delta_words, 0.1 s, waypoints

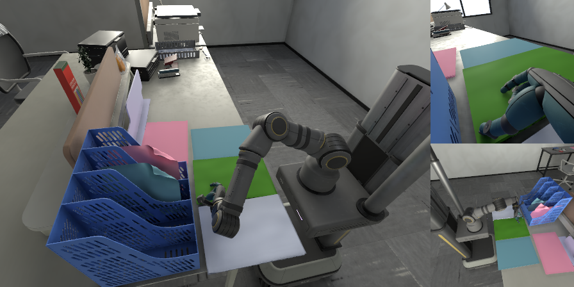R -17 671 445, -62 63 46, 60 0 80, 39, tips 13 4 105, 13 75 106, 5 36 62. Camera 687, 2 69 72, 100 -2 0

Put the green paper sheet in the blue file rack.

R down 1 tipaway 0 close 8t499507500i499494500m501500498
